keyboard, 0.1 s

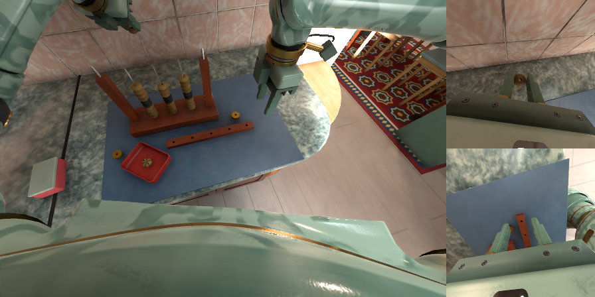R 111 302 284, -1 100 -1, 25 -1 -97, 46. L -275 238 524, 7 74 67, 99 1 -10, 25. Base. Camera 425, 0 90 44, 100 0 0

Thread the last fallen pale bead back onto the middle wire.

L> d9 r7 s16 q3 x6
